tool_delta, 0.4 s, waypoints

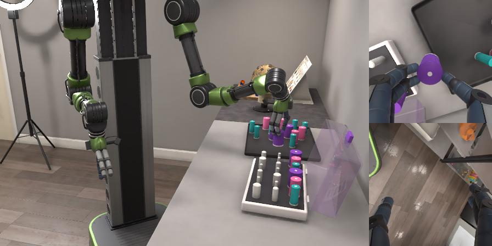R -301 603 1154, 21 87 -45, 37 -49 -79, 126, tips 0 -75 146, 12 74 147, -12 74 147. L 398 501 1348, 1 100 1, 69 -2 73, 35, tips 0 26 145, 12 -28 147, -12 -24 146. Base. Camera 636, 0 33 94, 100 0 0

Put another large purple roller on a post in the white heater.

R499500500501500500500i500500500m500500500 L440393468501499514486t500488497i500512497m500506499 B500500500
